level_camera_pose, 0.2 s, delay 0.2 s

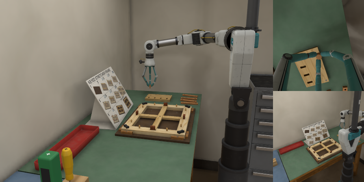R 91 467 1815, 0 100 0, 90 0 43, 13, tips 0 -12 199, 12 7 199, -12 6 199. Base. Camera 556, -1 27 96, 100 2 0
R523617704500600500590500543013t500500500i500500500m500500500 B500500500

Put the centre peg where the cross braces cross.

R524617680500600500590500543000t500505498i492496497m508496497
